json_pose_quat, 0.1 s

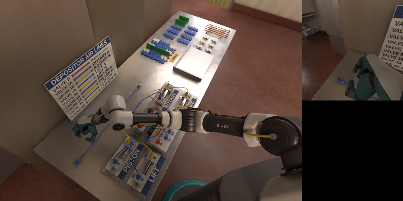R 583 -445 982, 35 49 -80, 80 -61 -3, 11, tips 18 29 106, 17 66 108, 6 43 74, -10 40 66, -22 39 60. Base. Camera 425 -109 1688, -21 -55 -81, -96 26 7
{"arm": {"position": [0.583, -0.445, 0.982], "rotation": [0.152, -0.852, -0.417, -0.277], "gripper": 0.011, "thumb": [0.018, 0.029, 0.106], "index": [0.017, 0.066, 0.108], "middle": [0.006, 0.043, 0.074], "ring": [-0.010, 0.040, 0.066], "little": [-0.022, 0.039, 0.060]}, "base": [0.000, 0.000, 0.000]}

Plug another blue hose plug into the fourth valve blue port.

{"arm": {"position": [0.615, -0.427, 0.937], "rotation": [0.102, -0.894, -0.373, -0.227], "thumb": [0.018, 0.028, 0.106], "index": [0.018, 0.066, 0.108], "ring": [-0.010, 0.040, 0.065], "little": [-0.021, 0.039, 0.059]}}
